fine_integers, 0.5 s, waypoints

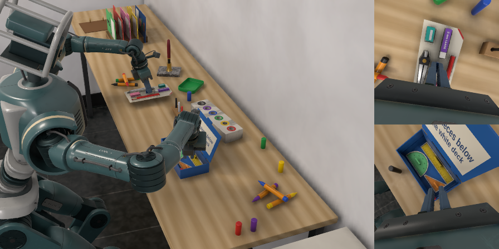R 467 -156 82, 16 41 -90, 93 -38 -1, 13. L 487 389 50, 25 0 -97, 2 -100 0, 5. Base. Camera 19 -1348 1020, 29 79 -54, 94 -35 0
46734,-15587,8228,-23493,-15789,-5348,1285,48748,38914,4980,-31152,-260,-3886,496,0,0,0

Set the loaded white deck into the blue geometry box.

46925,-24982,7494,-26046,-12186,-6028,1285,48727,38923,7301,-31155,-249,-3874,0,10,17,2
